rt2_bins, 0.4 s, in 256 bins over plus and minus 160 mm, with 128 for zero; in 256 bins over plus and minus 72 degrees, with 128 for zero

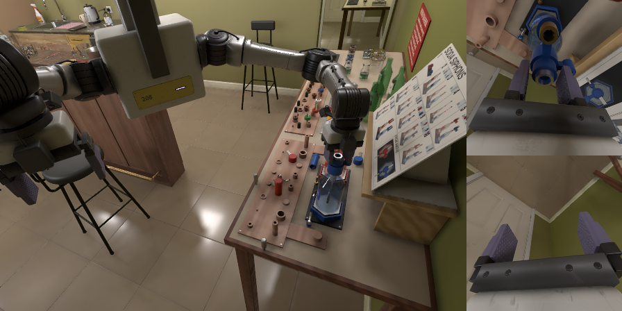R 567 -253 485, 0 0 -100, 0 100 0, 94. L 570 361 247, 0 0 -100, 39 92 0, 43. Base. Camera 957 -108 751, -71 27 -65, 43 89 -10

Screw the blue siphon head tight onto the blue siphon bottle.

0 128 128 128 128 128 128 0 128 128 128 128 128 207 139 128 128 128
